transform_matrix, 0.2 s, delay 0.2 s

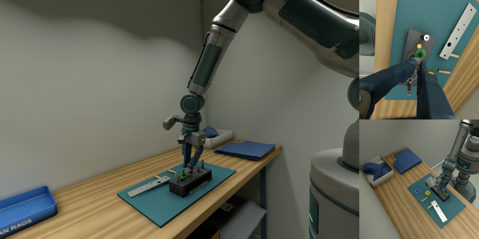R 563 42 103, 19 -4 -98, 97 -15 20, 8. Base. Camera 178 582 370, 60 -79 -13, -80 -59 -8
matrix: 0.156 0.969 0.192 0.563 0.988 -0.152 -0.037 0.042 -0.007 0.196 -0.981 0.103; gripper: 0.008
base: 0.000 0.000 0.000

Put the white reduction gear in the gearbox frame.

matrix: 0.157 0.969 0.192 0.562 0.988 -0.152 -0.037 0.042 -0.007 0.196 -0.981 0.084; gripper: 0.000
